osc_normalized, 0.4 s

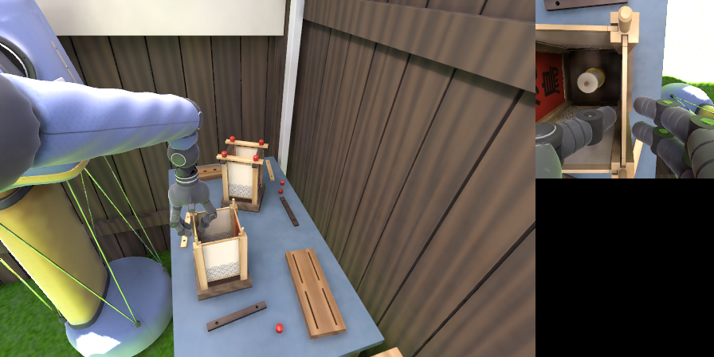R 501 -349 1005, -1 -3 -100, -100 -5 1, 17, tips 0 -21 177, 15 19 178, -15 19 178. Base. Camera 574 -945 1626, 19 78 -60, 98 -21 5

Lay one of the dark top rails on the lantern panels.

[-0.003, 0.001, 0.248, 0.000, 0.000, 0.000, 0.77, 0.000, 0.000, 0.000, 0.000, 0.000, 0.000, 0.000, 0.000, 0.000, 0.000, 0.000, 0.000]
